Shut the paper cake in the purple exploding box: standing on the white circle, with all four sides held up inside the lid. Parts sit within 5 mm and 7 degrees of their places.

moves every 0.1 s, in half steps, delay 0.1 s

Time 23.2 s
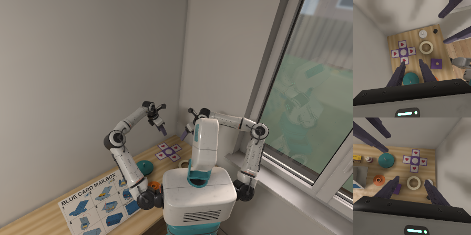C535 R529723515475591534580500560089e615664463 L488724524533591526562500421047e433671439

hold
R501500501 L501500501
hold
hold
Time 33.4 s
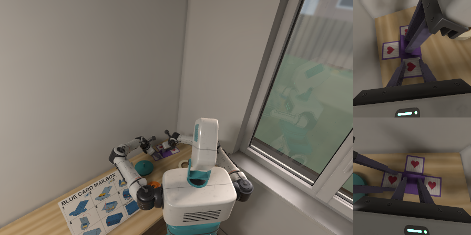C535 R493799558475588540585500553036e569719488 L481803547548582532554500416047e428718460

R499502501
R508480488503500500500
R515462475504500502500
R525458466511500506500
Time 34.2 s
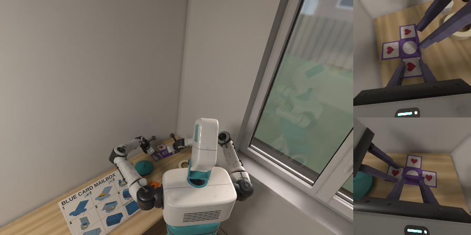C535 R500792547468579552585499553062e583703489 L481803547549582530553500415047e428719460

R503502489 L456482473497500508500
L438494462489500515500
L432504459485500522500
R500500500500500500500 L454506471488500519500
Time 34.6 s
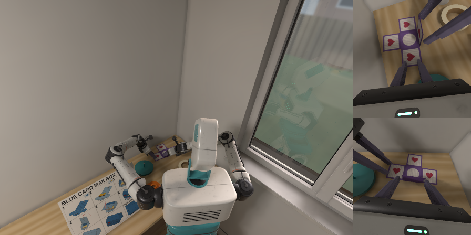C535 R501792545466577554585500553087e587703490 L471800541541587526553500415035e425714456

L482502489
hold
hold
hold
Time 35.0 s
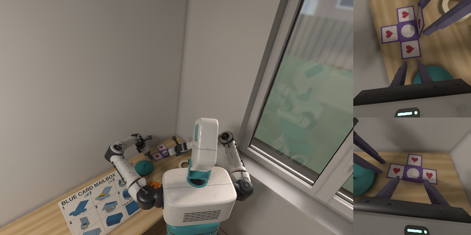C535 R501792545466577554585500553087e587703490 L467800538536591523553500415035e425710456

hold
R503500503
R504500504500500500488
hold
hold
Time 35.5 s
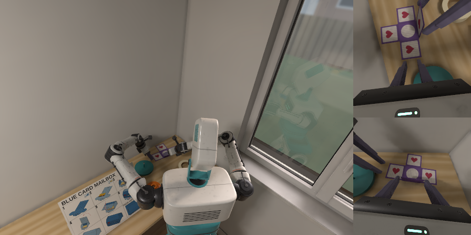C535 R502792545466577554585500553087e588703490 L467800538536591523553500415035e425710456

hold
R500500500499500501500
R504492502494500508500 L501500501
R507482505491500517500 L503500503
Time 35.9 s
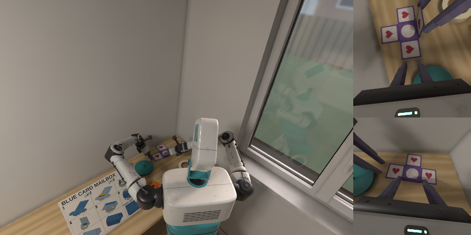C535 R502791545465577554585501553077e588703490 L467800538536591523553500415035e425711456

R511478506488500519500 L503500503
R511480506489500518500 L503500503
R504486504494500511500 L508500506
R501496501 L515500511
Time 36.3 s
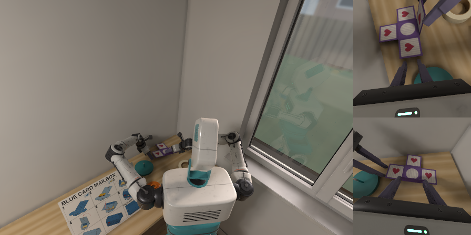C535 R504787547455575548584517552077e597703490 L468800539536591523553500415035e425711456

L515496511
R500502500 L512492508
R497508497503500494500 L508484506
R493512495506500489500 L511474506
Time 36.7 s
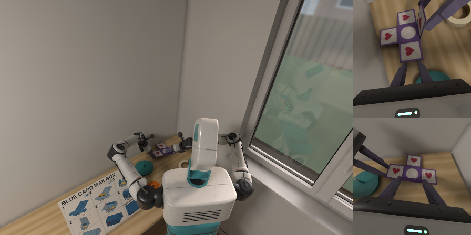C535 R504787547455576548584517552077e598704490 L471799541536591523553500415035e428711458

R492514494508500488500 L528458518
R492514494508500488500 L546450529
R493516495508498488500e468496497 L561468536
R494514497508498488500 L565492541
